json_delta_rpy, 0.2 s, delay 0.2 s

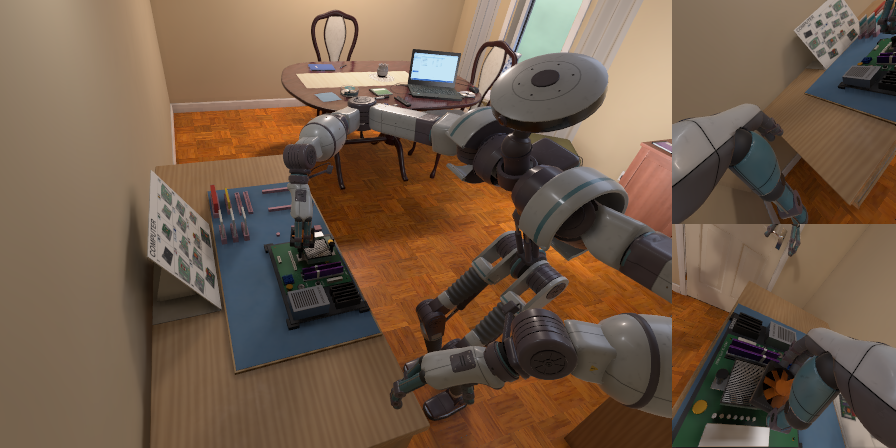R 645 -227 139, 1 -1 -100, 30 95 0, 74, tips 21 8 154, 34 103 155, 9 103 154. L 557 415 237, -1 1 -100, -94 34 1, 119, tips 22 14 152, 30 -130 154, 6 -130 154. Base. Camera 918 674 949, -31 -72 -63, -94 33 9

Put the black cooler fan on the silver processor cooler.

{"right": {"position": {"x": -10.2, "y": 4.5, "z": -9.7}, "rotation": {"roll": -0.1, "pitch": 0.0, "yaw": 3.7}, "grip": 0.50}}
